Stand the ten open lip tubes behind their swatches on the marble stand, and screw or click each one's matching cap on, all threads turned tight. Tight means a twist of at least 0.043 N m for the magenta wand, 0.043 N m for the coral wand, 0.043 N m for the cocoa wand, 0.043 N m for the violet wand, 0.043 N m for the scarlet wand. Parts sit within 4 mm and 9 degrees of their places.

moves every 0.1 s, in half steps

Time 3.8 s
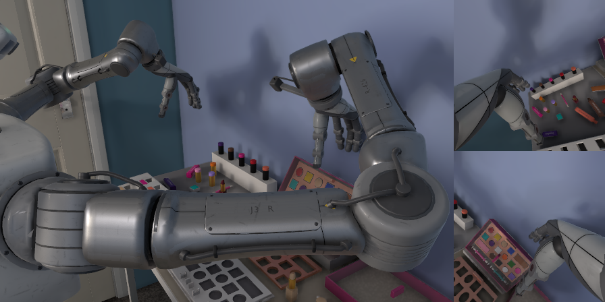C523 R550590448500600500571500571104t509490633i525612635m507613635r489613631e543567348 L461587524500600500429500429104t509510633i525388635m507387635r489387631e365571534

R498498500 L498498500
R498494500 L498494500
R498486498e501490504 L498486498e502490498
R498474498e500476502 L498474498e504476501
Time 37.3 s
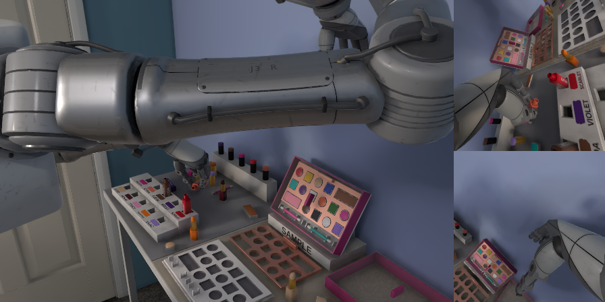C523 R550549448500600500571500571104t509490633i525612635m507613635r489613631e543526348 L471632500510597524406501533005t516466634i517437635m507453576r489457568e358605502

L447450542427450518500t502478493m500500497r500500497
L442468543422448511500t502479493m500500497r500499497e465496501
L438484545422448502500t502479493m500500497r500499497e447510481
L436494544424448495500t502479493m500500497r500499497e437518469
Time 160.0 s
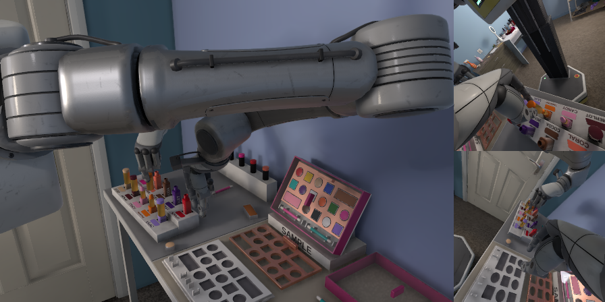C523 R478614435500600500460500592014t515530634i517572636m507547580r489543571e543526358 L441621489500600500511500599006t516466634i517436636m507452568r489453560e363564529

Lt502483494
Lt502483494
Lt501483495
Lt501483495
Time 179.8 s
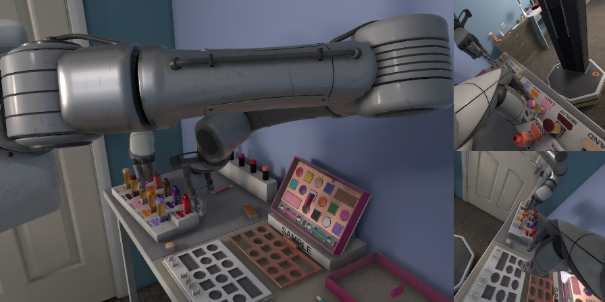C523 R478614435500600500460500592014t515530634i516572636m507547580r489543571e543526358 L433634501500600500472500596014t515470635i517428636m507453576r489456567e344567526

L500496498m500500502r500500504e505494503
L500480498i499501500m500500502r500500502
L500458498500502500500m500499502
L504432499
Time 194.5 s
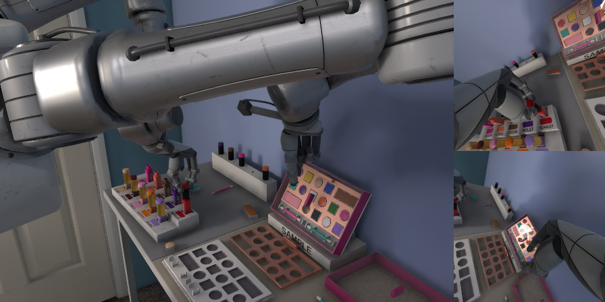C523 R529592428500600500537500593014t515530634i517572636m507547580r489543571e536508326 L466625480502600500436501423011t516463634i525435635m507437635r489453560e441495486

Lt497485495
Lt497485495
Lt496485495
Lt498493498i499504499m500503499
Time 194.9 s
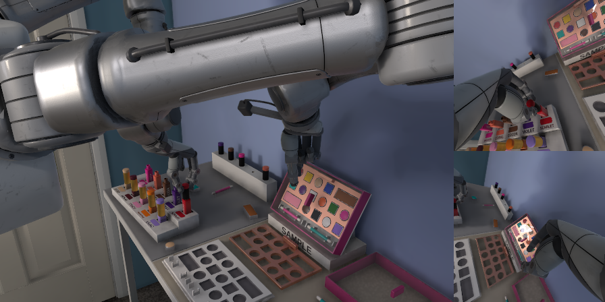C523 R529592428500600500537500593014t515530634i516572636m507547580r489543571e536508326 L466625480502600500434501425011t516463634i525435635m507437635r489453560e441495487

L496502499500498498500t500499500i500501500m500501500
Lt500501500i500499500m500499500
L496500499500498500500
Lt500501500i500499500m500498500
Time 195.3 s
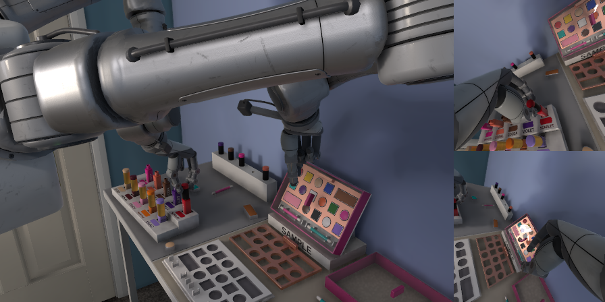C523 R529592428500600500537500593014t515530634i516572636m507547580r489543571e536508326 L466625480502600500435502424014t516465634i526434635m507435635r489453560e441495487

Li500499500
Lt499504500i500495500m500495500
Lm500496500
L498500500500488500500t500503500i500497500m500496500r500501502
L498498500499466504500m500498500r500502505
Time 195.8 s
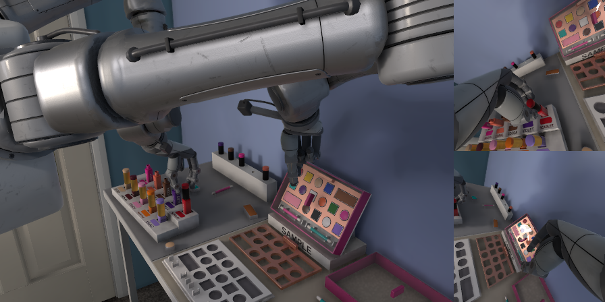C523 R529592428500600500537500593014t515530634i517572636m507547580r489543571e536508326 L466625480502600500438502421023t515469634i526429635m507431635r489453561e441495487

L500498500499438504500t500501500m500498500r500501506
L500498498500410502500r500501506
L498500498500394500500r500501505
L500498498500388500500r500502504
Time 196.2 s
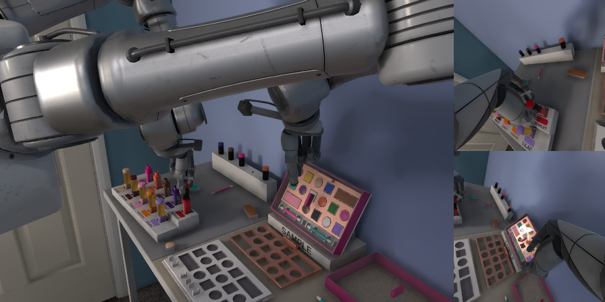C523 R529592428500600500537500593014t515530634i516572636m507547580r489543571e536508326 L466625479501600500485501401024t515469634i526429635m507429635r489455567e443500485

L500500500498386500500r500501503
L500500500498386500500r500501502e493550533
L500500500498386500500
L500500502498386500500
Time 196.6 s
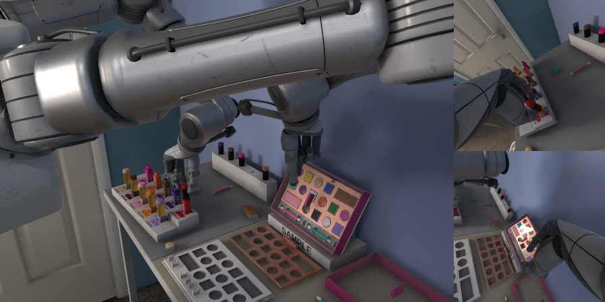C523 R529592428500600500537500593014t515530634i516572636m507547580r489543571e536508326 L467625479500600501573500431024t515469634i526429635m507429635r489457571e442510492

L497500504498388500500
L497498504498386500500e467546550
L497500504498386500500
L497500505498388498500
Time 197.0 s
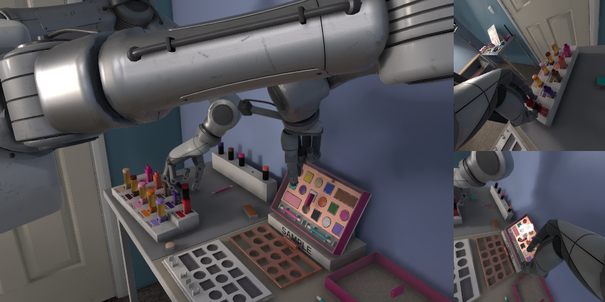C523 R529592428500600500537500593014t515530634i517572636m507547580r489543571e536508326 L467625479500600500600500509024t515469634i526429635m507429635r489457571e435519503

L495500505500386498500e441524559
L495500505498386500500
L495498505498386498500
L493498505498386498500
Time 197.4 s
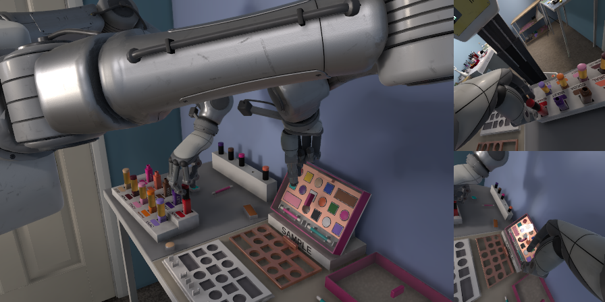C523 R529592428500600500537500593014t515530634i516572636m507547580r489543571e536508325 L467625480500600501559499581024t515469634i526429635m507429635r489457571e421522516

L493498503498386498500
L494498501498386498500
L492498500498386498500e412490539
L492498500498386498500
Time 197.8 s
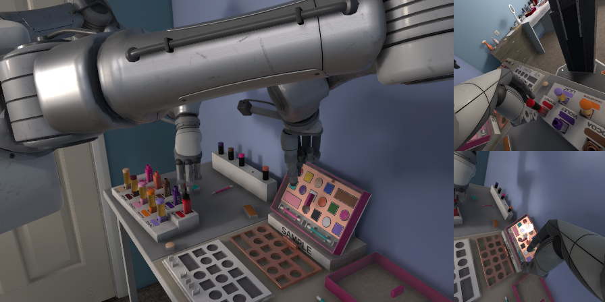C523 R529592428500600500537500593014t515530634i516572636m507547580r489543571e536508325 L466625480499600501477499597024t515469634i526429635m507429635r489457571e401521527

L494498501498402498500
L494498501498424498500
L494498501500452498500
L496498499500480498500
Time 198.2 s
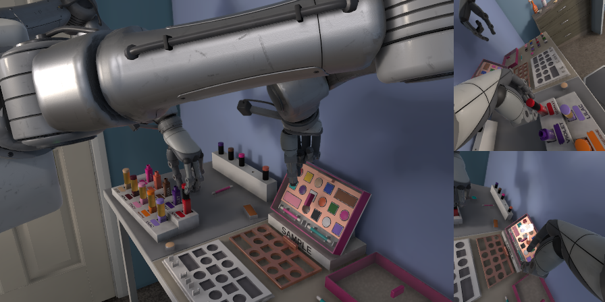C523 R528592428500600500537500593014t515530634i516572636m507547580r489543571e536508326 L466625481499600500427500569024t515469634i526429635m507429635r489457571e392517529

hold
L498498500500500498500
hold
hold
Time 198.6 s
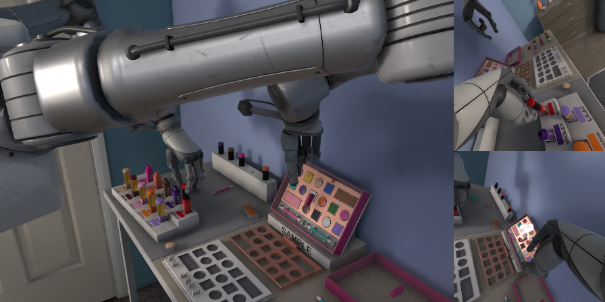C523 R529592428500600500537500593014t515530634i516572636m507547580r489543571e536508326 L466625481500600500426500567024t515469634i526429635m507429635r489457571e392518530

hold
L496500497
L498500498
hold
hold
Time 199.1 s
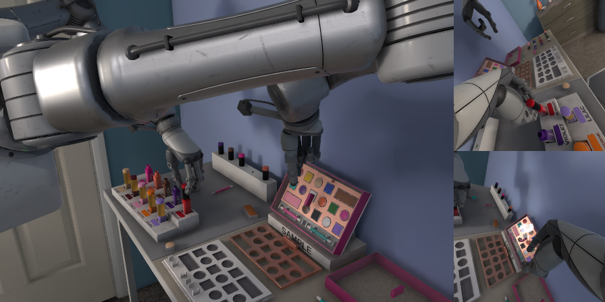C523 R529592428500600500537500593014t515530634i516572636m507547580r489543571e536508326 L466625480500600500426500567024t515469634i526429635m507429635r489457571e392518530

hold
L499498496500498500500t500498500i500503500m500503500
L499498494t501496500i500505500m500504500
Lm500504500
L498500498t501497500i500505500m500504500
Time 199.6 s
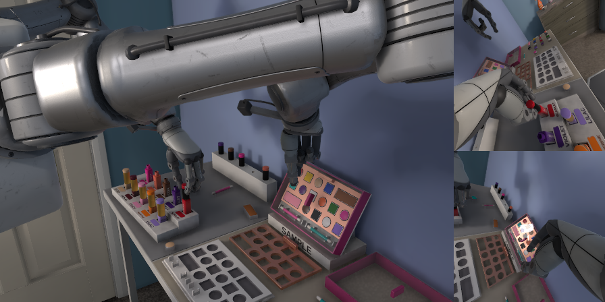C523 R529592428500600500537500593014t515530634i517572636m507547580r489543571e536508326 L466625480500600500425500567018t516466634i526433635m507432635r489457571e393517529

L498500500500502500500t500497500i500505500m500504500
L498498500500506500500i500505500m500504500
L498498500500524500500t500502500i499500500m500504500
L498500500500548500500i500499500m500505500
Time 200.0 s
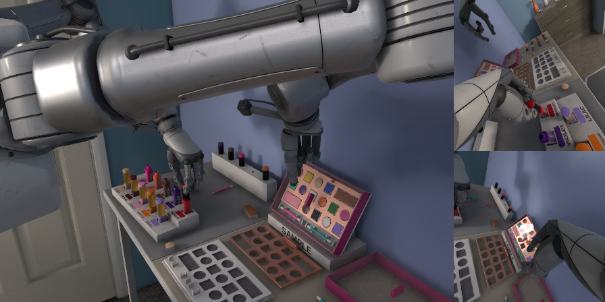C523 R529592428500600500537500593014t515530634i516572636m507547580r489543571e536508326 L466625480500600500431500573014t516466634i526436636m507436635r489457571e393518529

L498500500500578500500t501493498i499504499m500502499
L500498500500602500500t502485496i499508498m500503498r500500497
L500498502500614500500t502481495i498510497m500505497
L500500500502616502500t501483495i498510496m500507496r500500497
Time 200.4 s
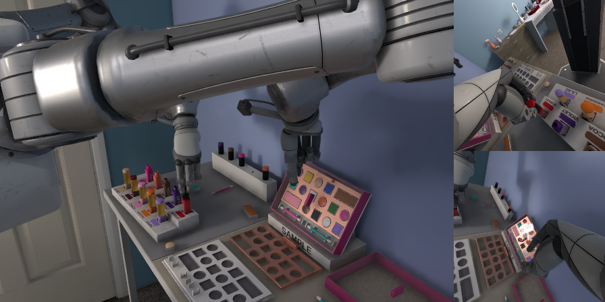C523 R529592428500600500537500593014t515530634i516572636m507547580r489543571e536508326 L466626480501600500484500599011t516465634i526436636m507438635r489457570e404522526

L498498498502616502500t501484495i498511496r500500497
L498498498502618502500t501485495r500500497
L500498498502618500500t501485495m499506497r500500497e597500432
L498498498502618500500t501485495r500499497
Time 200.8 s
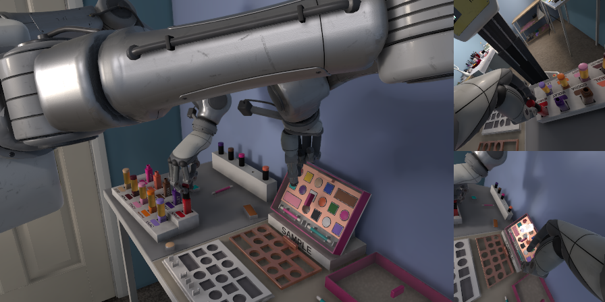C523 R529592428500600500537500593014t515530634i516572636m507547580r489543571e536508326 L467626480501600499574500568010t516464634i526437636m507438634r489457566e424523514

L498498500504618501500t501484495r500499497
L498498500504618501500t501485495r500499497e570474428
L498498498504618503500t501485495m500505498r500499497
L498498498502620502500t501484495
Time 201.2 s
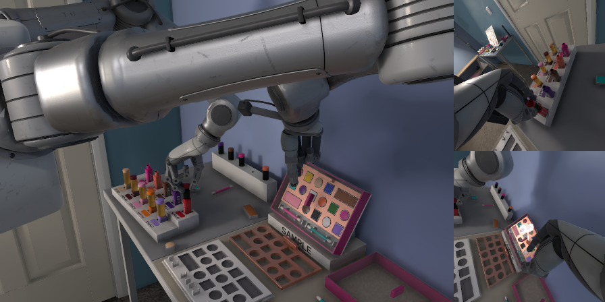C523 R529592428500600500537500593014t515530634i516572636m507547580r489543571e536508326 L467626480500600500599500486010t516464634i526437636m506439634r489455562e438517500

L498498498502620500500t501484495i498511496r500499499
L496498499502618498500t501484495r500498499e526452452
L496498499502618500500t500484495
L496498497502618500500t500484495
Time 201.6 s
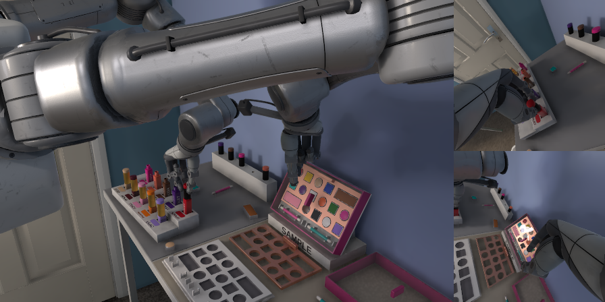C523 R529592428500600500537500593014t515530634i516572636m507547580r489543571e536508326 L467626480500600500560500420010t516464634i526437636m506439634r489454560e443507490

L496498497500618500500t500484495e507448465
L496498499500618500500t500484495m500504498
L494498499500616500500t500485495
L495498497500614498500t500485495
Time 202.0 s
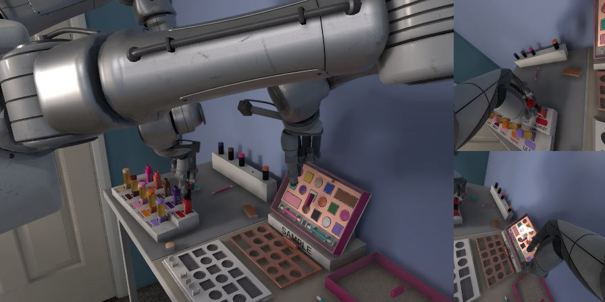C523 R529592428500600500537500593014t515530634i516572636m507547580r489543571e536508326 L467626480499600500466500406010t516464634i526437636m507439634r489453560e443497485

L495498497500614500500t500485495e455490560
L493498496500612500500t500485495e410514622
L494500501498606498500t500485495m500504499e381526641
L493500503498594498500t500485495i497512496e382528619
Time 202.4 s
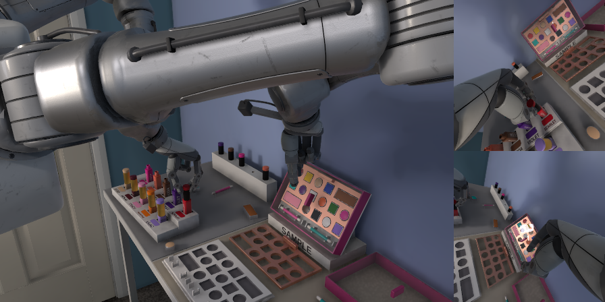C523 R529592428500600500537500593014t515530634i516572636m507547580r489543571e536508326 L467626479499600501407499462010t516464634i526437636m507439634r489453560e427498505

L494498501498572498500t500485495e408522581
L496498499498556500500t500485495e434516552
L496498497498570500500t500485495e445510538
L498498500498596500500t500485495e468498518
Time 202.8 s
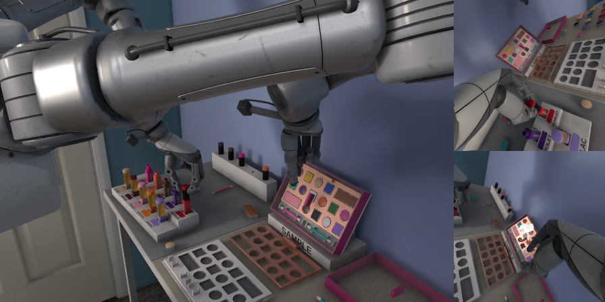C523 R529592427500600500537500593014t515530634i516572636m507547580r489543571e536508326 L466626479500600502401499515010t516464634i526436636m507439635r489453560e412501517

L495500503498608502500t500485495
L495498503496612501500t500485495e555480458
L496498499498614502500t500485495e590484430
L500498498498610500500t500485495i498514495m500501499e603496415
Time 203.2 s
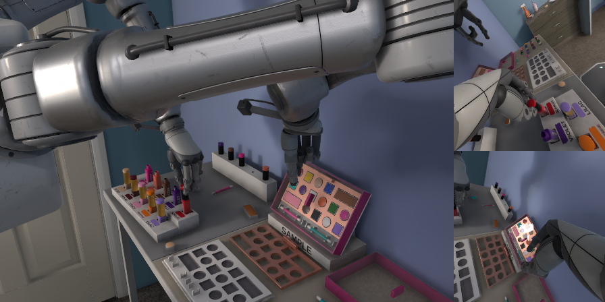C523 R529592428500600500537500593014t515530634i516572636m507547580r489543571e536508326 L466626480501600501445500583009t516464634i526435636m506441634r489453560e421497510

L498498500500592502500t500484495
L496498499500566502500t499485495m500498501e563510443
L494498501500534502500t499490497i498512496m500496502
L496498501500512502500t499488496i497513495
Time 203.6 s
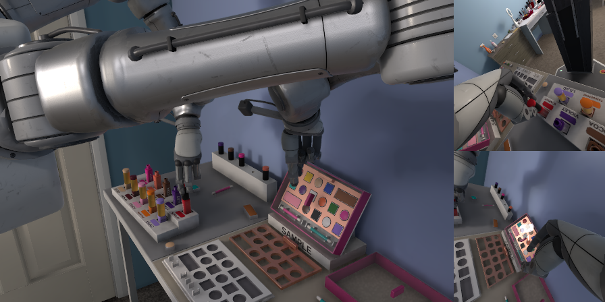C523 R529592428500600500537500593014t515530634i516572636m507547580r489543571e536508326 L467626480501600500492500600009t516464634i527436636m506441634r489453560e434498498

Lt499487496i497513495m500499501
Lt499485495i497514495m500503499
L496498499500496500500t499489496i498510496m500502499
L496498497500472500500t500496499i499503499m500500499
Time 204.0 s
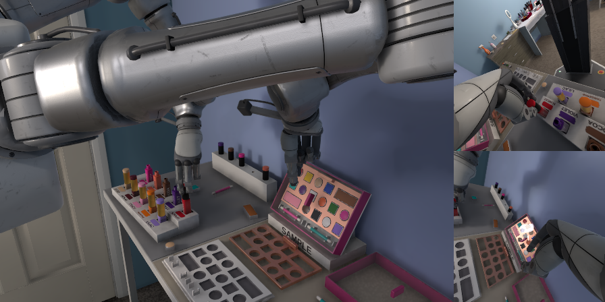C523 R529592428500600500537500593014t515530634i516572636m507547580r489543571e536508326 L466626480500600500493500600010t516464634i527436636m506440635r489453560e434498498

L496498499500452500500t500501500i500499500m500499500
L496498501500464498500m500498500
Lt500501500i500499500
Lm500498500
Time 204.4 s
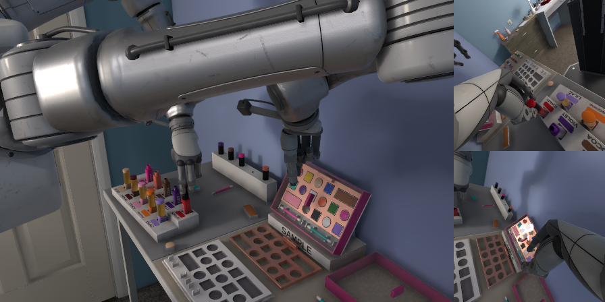C523 R528592428500600500537500593014t515530634i517572636m507547580r489543571e536508326 L466626480500600500469500595013t516465634i527434636m506438634r489453560e430496502

Lt500503500i499497500m500496501
L498498500t499506500i499491499m500491501r500501503
L498498500500500500500t499509500i499490499m500489501r500503507
Lt499506500i500493499r500503507
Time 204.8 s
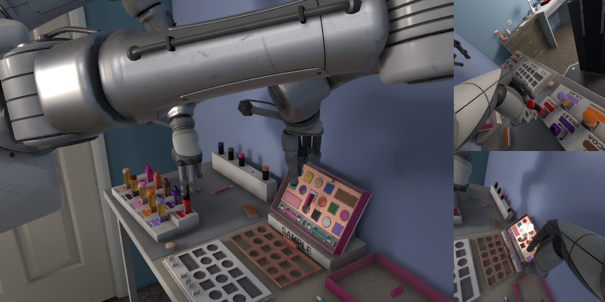C523 R529592428500600500537500593014t515530634i517572636m507547580r489543571e536508326 L467626480500600500469500595026t515471634i526427635m506430635r489454563e430496501

L496496499r500502507
L496482499r500501505
L500468502500496500500
L516460511500476500500i500501500
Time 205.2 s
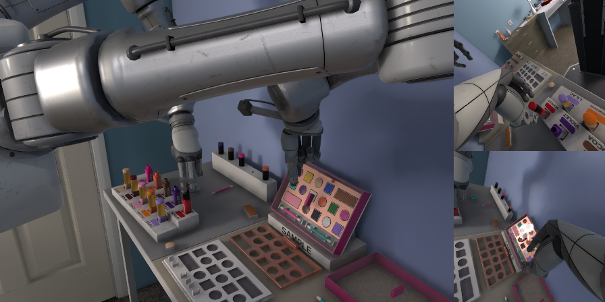C523 R529592428500600500537500593014t515530634i516572636m507547580r489543571e536508326 L467623480500600500468500595033t515474634i526424635m506425635r489457571e429493501

L536458524500450500500
L552470535500430500500
L559484541500420498500
L563492543500416498500
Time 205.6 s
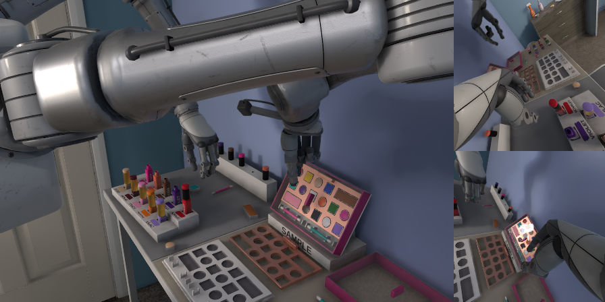C523 R529592428500600500537500593014t515530634i516572636m507547580r489543571e536508326 L477616487500600500428500570033t515474634i526425635m506425635r489457571e425489502

L565496544500412498500m501499500
L563498541500412498500
L563498541500414498500
L563500541500414498500
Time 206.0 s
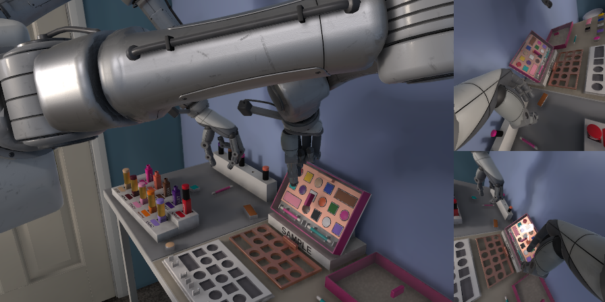C523 R529592428500600500537500593014t515530634i516572636m507547580r489543571e536508326 L492616496499600500401499512033t515474634i526425635m507425635r489457571e424491504

L565502542500412498500e501554525
L565502544502414498500e516554509
L563504543502414498500e540552486
L563506539502414498500e555554468
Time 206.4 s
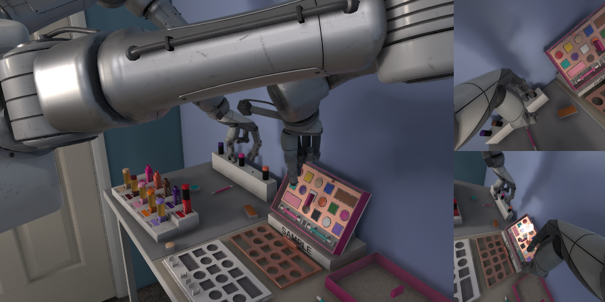C523 R529592428500600500537500593014t515530634i517572636m507547580r489543571e536508326 L506617505499600499414499449033t515474634i526425635m507424635r489457571e428501505

L563510539502416498500e564562458
L560516537502422498500
L551520531502432498500
L532522521502454498500
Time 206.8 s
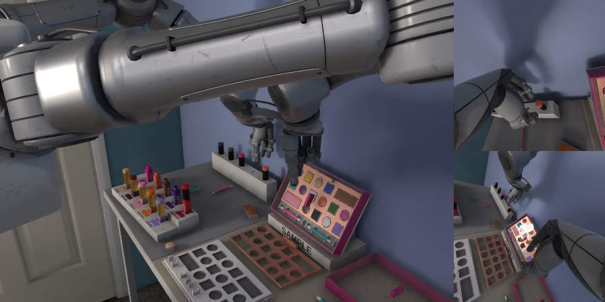C523 R529592427500600500537500593014t515530634i516572636m507547580r489543571e536508326 L519619512499600499451499413033t515474634i526425635m507424635r489457571e440515497

L514522511502474498500
L503516505502488498500
L498508500
hold
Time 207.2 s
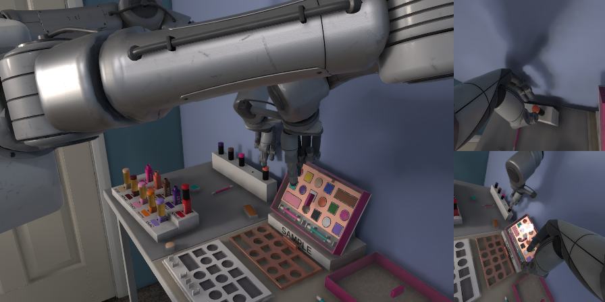C523 R529592428500600500537500593014t515530634i516572636m507547580r489543571e536508326 L522624515500600500468500405033t515474634i526425635m507424635r489457571e443521494

hold
hold
L496514499t500497501i500502501m500504500
L494528499t501496501i500504501m500505500
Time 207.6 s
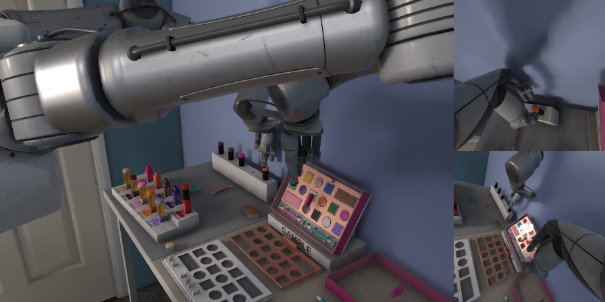C523 R529592428500600500537500593014t515530634i516572636m507547580r489543571e536508326 L522625515500600501468500405032t515474634i526425635m507425635r489457571e443522493

L494530499t501495500i500504500m500505500e497538504
L498522500t501494500i500507500m500506500e497536504
L496512499t501494500i500507500m500506500e500526502
Lm500506500
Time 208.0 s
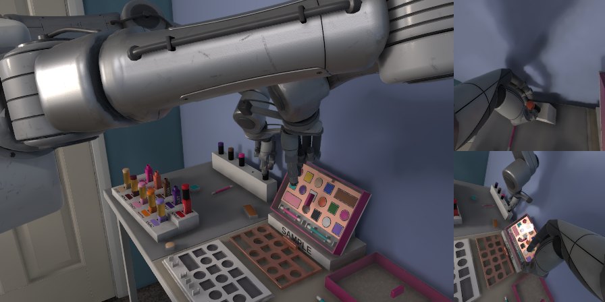C523 R529592428500600500537500593014t515530634i516572636m507547580r489543571e536508326 L522630515500600500468500405021t515468635i526431636m507431636r489457571e443527494

Lt501495500i500506500m500506500
L498498500t500499500i500507500m500501500
Li500507499
L496496499t501494499i499503499m499504499
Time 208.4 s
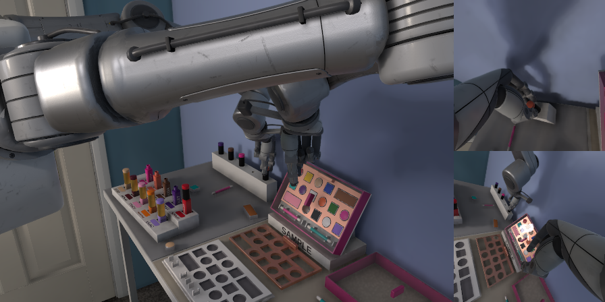C523 R529592428500600500537500593014t515530634i517572636m507547580r489543571e536508326 L522630514500600501468501405013t516466635i526439636m507435636r489457571e443528494

L496484499t502487496i499503498m499507497r500499498
L498464500t502485496r500500497
L496432499t502485496i499506498r500500497
L490406500498496500500t501486496i498507498m500507497r500500497
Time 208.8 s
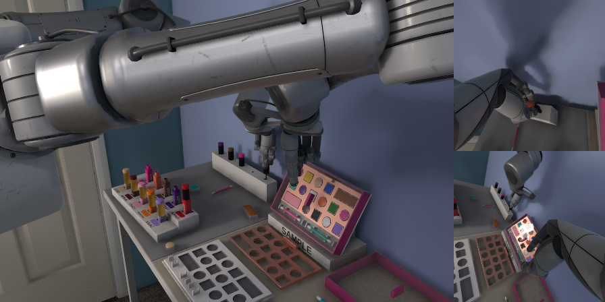C523 R529592428500600500537500593014t515530634i516572636m507547580r489543571e536508326 L522623514500600501468501405011t516464635i526438636m507436636r489457568e442521495

L459408500498472500500t501486496m500508497r500500497
L426424501500446500500t501484495i498508497m500509496r500500497
L404448501500430502500t501482494i498509497m499510496r500499497
L396470501500424502500t502482494r500499497
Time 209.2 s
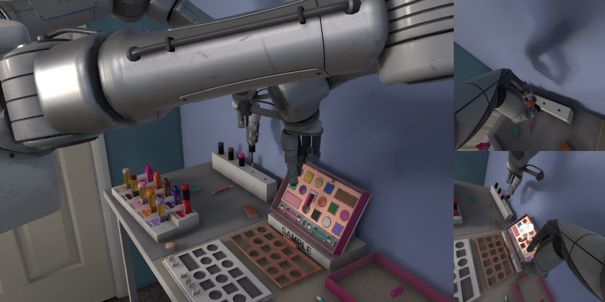C523 R529592428500600500537500593014t515530634i517572636m507547580r489543571e536508326 L509607514501600500501500400010t516464635i526438636m507436636r489456565e437506498

L391484502500420502500t501482494r500499497
L389490502498418502500t501482494r500499497e480490518
L389492502497420504500t501482494
L389494502499420504500t501482494r500499499
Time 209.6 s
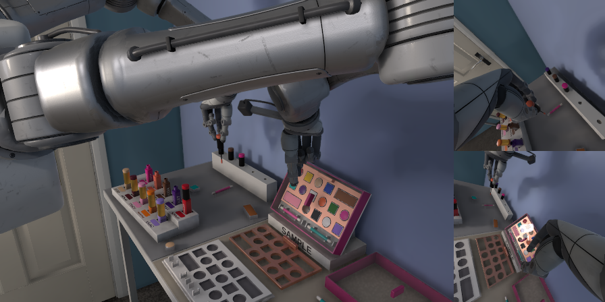C523 R529592428500600500537500593014t515530634i516572636m507547580r489543571e536508326 L489604515502600500551499414010t516463635i526438636m506436636r489455561e431502502

L387498502499418504500t501482494r500499499
L387500502498418502500t501482494
L387500502498418502500t501482494
L389500502498420502500t501482494e435504548
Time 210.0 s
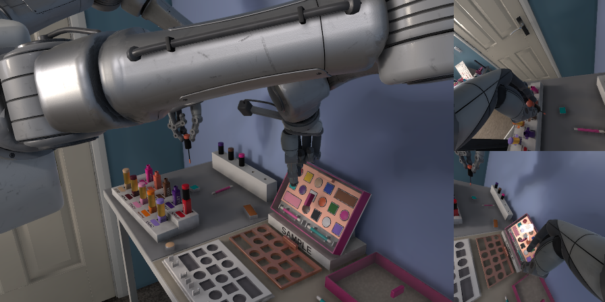C523 R529592428500600500537500593014t515530634i516572636m507547580r489543571e536508326 L463604515501600500594499465010t516463635i526438636m506436636r489454560e419502513

L396500501500424502500t501482494
L406502499499432504500t500482494
L431504500497450504500t500482494e441522537
L455506501498468502500t500482494e453530531
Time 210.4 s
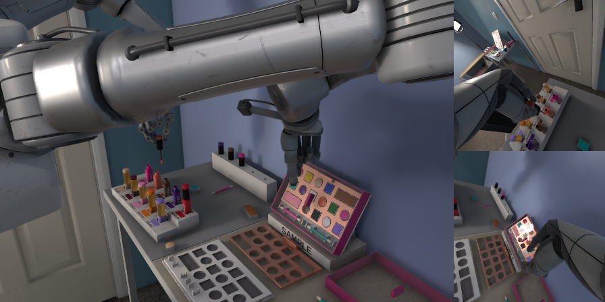C523 R528592428500600500537500593014t515530634i516572636m507547580r489543571e536508325 L444604515500600501599500512010t516463635i526438636m506436636r489454560e404502522

L477506501498484500500t500482494
L492506500t500482494
Lt500482494
L498500498500500502500t500482494
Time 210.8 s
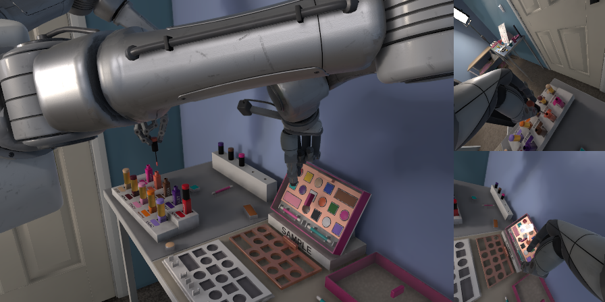C523 R529592428500600500537500593014t515530634i516572636m507547580r489543571e536508326 L442605516500600500598500519010t516463635i526438636m506436636r489454560e401505524

L496500499t500482494
Lt500482494
Lt499482494
Lt499482494
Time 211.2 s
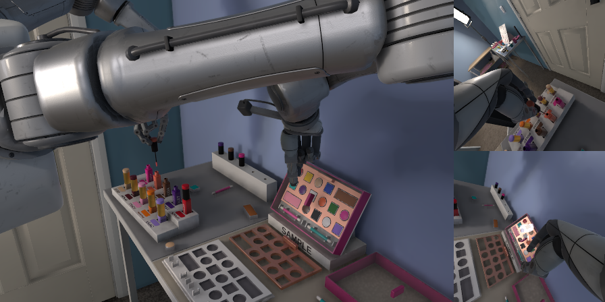C523 R529592428500600500537500593014t515530634i516572636m507547580r489543571e536508326 L442606515500600500598500520010t516463635i526438636m506436636r489454560e401505524

Lt499482494
L496506499t499482494
L494512501t499482494
L494518501t499482494
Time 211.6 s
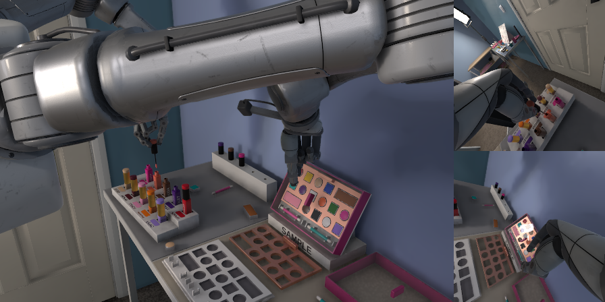C523 R529592428500600500537500593014t515530634i516572636m507547580r489543571e536508326 L441608516500600500598500520010t516463635i526438636m506436636r489454560e401506524

L496520501t499482494
L496520501t499482494
L496520499t499482494
L496526499t499482494
